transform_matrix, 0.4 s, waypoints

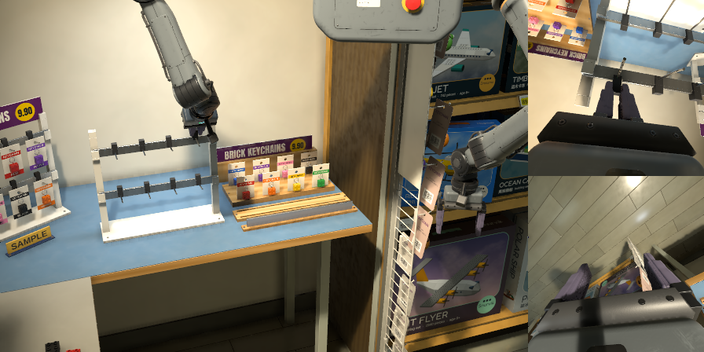R 49 -240 100, 0 0 -100, 0 100 0, 94. L 173 529 305, 63 33 -70, -47 89 0, 15. Base. Camera -1506 30 992, 89 16 -44, 17 -99 -1
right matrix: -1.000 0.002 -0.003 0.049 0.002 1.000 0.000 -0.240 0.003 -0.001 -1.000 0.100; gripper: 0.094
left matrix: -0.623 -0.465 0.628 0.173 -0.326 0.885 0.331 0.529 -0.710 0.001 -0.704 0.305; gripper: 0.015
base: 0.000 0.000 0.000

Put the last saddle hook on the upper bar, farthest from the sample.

right matrix: -1.000 0.002 -0.002 0.050 0.002 1.000 -0.001 -0.240 0.002 -0.001 -1.000 0.100
left matrix: -0.701 -0.465 0.541 0.178 -0.368 0.885 0.283 0.532 -0.610 -0.001 -0.792 0.300; gripper: 0.000
